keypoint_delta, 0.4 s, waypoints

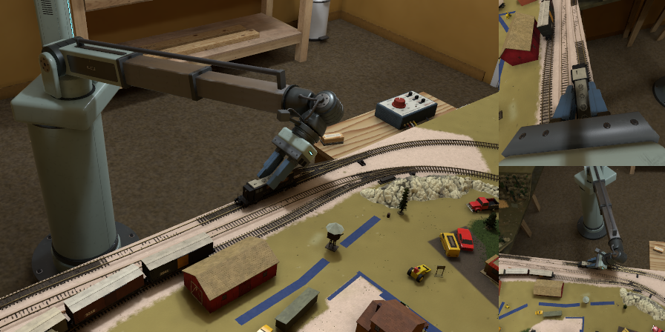R 77 769 1057, -61 65 -46, -59 1 81, 27. Camera 1821, 2 57 82, 100 -4 0

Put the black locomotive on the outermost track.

R498499505495499505503499493
